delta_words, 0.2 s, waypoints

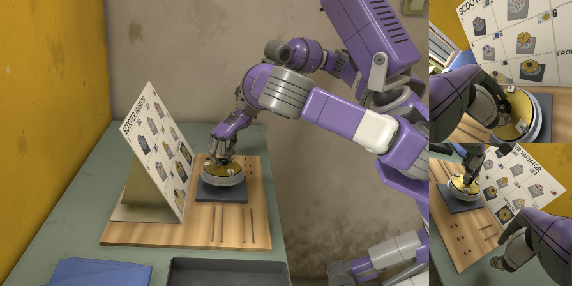R 124 508 1380, -1 100 0, -88 -1 -48, 14, tips 15 26 125, 15 67 125, 6 43 75, -10 40 66. L 37 545 1132, 0 100 0, 80 0 60, 26, tips 15 -26 125, 24 -67 125, 7 -66 126, -10 -40 66. Base. Camera 657, 1 40 92, 100 -2 0

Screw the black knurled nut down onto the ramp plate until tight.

R right 0t500500500i500500501m500500499r500500500 L right 0 cw 6 close 8t500489497i499507498m499504498r500500500
